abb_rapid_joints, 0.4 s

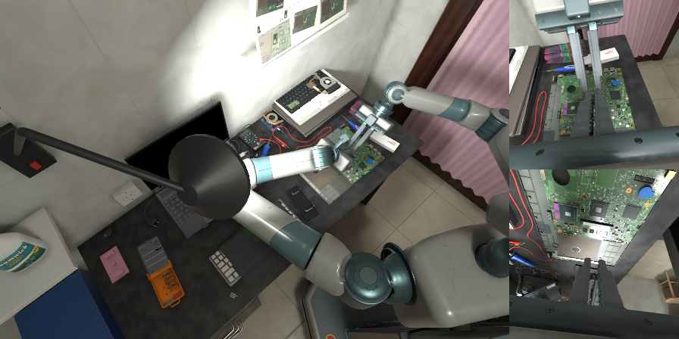R joints 73 26 -76 89 109 -75 -63, 572 19 120, -32 56 -76, -87 -49 0, 13. L joints 87 47 -104 128 48 -34 40, 559 37 138, 37 -67 -65, -87 -49 0, 4. Torso joints 642. Base. Camera 24 460 1131, 47 -4 -88, -19 -98 -5
T_ROB_R: MoveAbsJ [72.8,26.3,-76.1,88.7,109.3,-75.3,-62.6], vmax, fine, tool0;
T_ROB_R: g_MoveTo 13.2;
T_ROB_L: MoveAbsJ [86.7,46.9,-104.2,128.1,47.6,-34.5,40.2], vmax, fine, tool0;
T_ROB_L: g_MoveTo 3.9;
Set_torso [642.1];
Set_base [0.0,0.0,0.0];

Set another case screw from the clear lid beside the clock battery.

T_ROB_R: MoveAbsJ [72.8,26.4,-76.0,88.4,109.4,-75.5,-63.0], vmax, fine, tool0;
T_ROB_L: MoveAbsJ [86.4,47.1,-104.1,128.0,47.3,-34.4,40.2], vmax, fine, tool0;
T_ROB_L: g_MoveTo 5.3;
